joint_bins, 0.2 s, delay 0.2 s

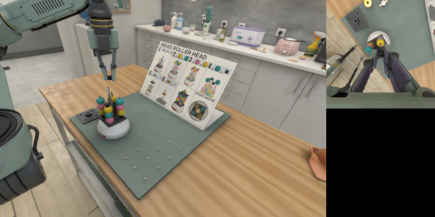R joints -78 114 56 108 54 111 -95, 576 100 236, 0 0 -100, 78 -63 0, 13. Torso joints 602. Base. Camera 241 -349 470, 69 44 -57, 57 -82 6

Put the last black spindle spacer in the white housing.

126 124 132 135 131 123 127 16 128 128 128 128
